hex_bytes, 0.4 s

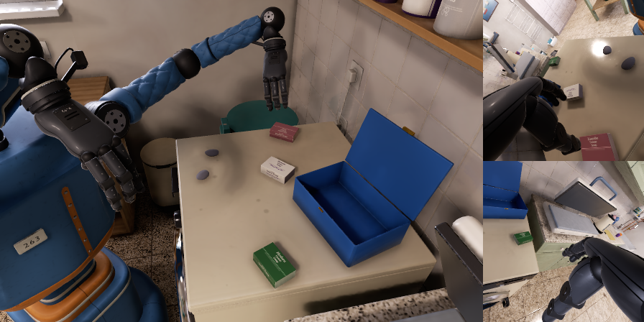R -222 372 409, 0 100 0, 83 0 -56, 96, tips 17 -13 122, 29 106 124, 6 107 125, -18 107 121. L 98 501 901, 20 98 0, 11 -3 99, 73, tips 17 -2 123, 28 -91 125, 6 -92 125, -17 -92 121. Camera 1516, 0 64 77, 100 0 0

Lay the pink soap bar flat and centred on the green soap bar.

7FE80980180080080000080080080080080080080080080080080080073C955A8C82B770AEC3C1800800800800800800800800800800800800
